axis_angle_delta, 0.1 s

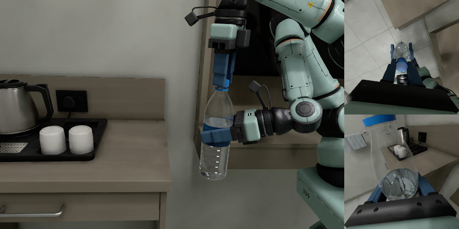R 350 -76 948, 88 -34 -33, -35 -94 1, 69. L 331 -67 1084, 0 0 -100, -59 -81 0, 30. Camera 494 509 1199, -8 -94 -33, -100 7 4

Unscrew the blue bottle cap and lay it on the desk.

right position: -0.1 0.0 0.1; rotation: 0.88 -0.48 0.06 0.4; gripper: 6.6
left position: 0.0 0.0 0.0; rotation: 0.02 -0.06 1.00 2.5; gripper: 2.1
